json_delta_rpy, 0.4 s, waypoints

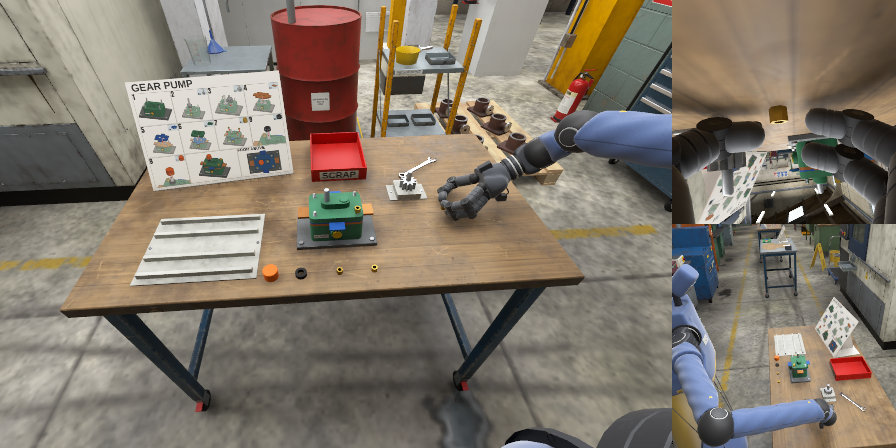R 705 -446 19, 10 81 -57, -96 23 17, 30, tips 0 -27 159, 15 26 160, -15 26 160. Base. Head -12 45. Camera 135 -26 587, 69 -15 -71, -21 -98 -1

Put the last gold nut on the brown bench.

{"arm": {"position": {"x": 0.6, "y": 2.7, "z": 29.6}, "rotation": {"roll": -15.9, "pitch": 1.5, "yaw": -0.4}, "grip": 0.13, "thumb": {"thumb_x": 0.0, "thumb_y": 6.2, "thumb_z": -2.5}, "index": {"index_x": 0.0, "index_y": -6.8, "index_z": -2.1}, "middle": {"middle_x": 0.0, "middle_y": -5.8, "middle_z": -1.8}}}
